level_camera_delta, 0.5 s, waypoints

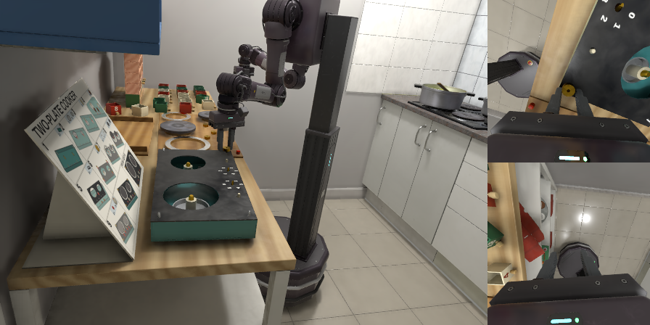R 30 397 1999, 0 100 0, 92 0 38, 46. L -23 416 1085, 1 100 0, -87 1 -50, 27. Base. Camera 496, 4 40 92, 100 -10 0

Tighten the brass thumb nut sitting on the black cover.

R499499498 L510500492500500500499 B500500500
